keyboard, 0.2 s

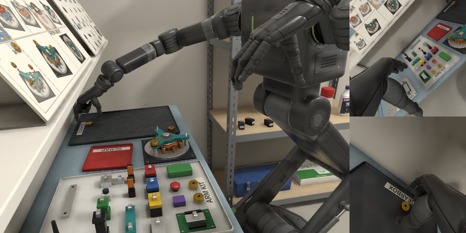R -379 409 1021, -9 100 -2, -98 -9 -19, 47, tips 15 4 124, 15 89 126, 6 43 74, -10 40 66, -22 39 60. L 171 133 489, 1 100 0, 100 -1 -3, 96, tips 15 12 123, 21 -106 124, 4 -106 125, -13 -107 122, -28 -104 102. Base. Camera 1185, -2 38 93, 100 4 0

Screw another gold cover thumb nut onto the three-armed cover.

R> a7 f3 w4
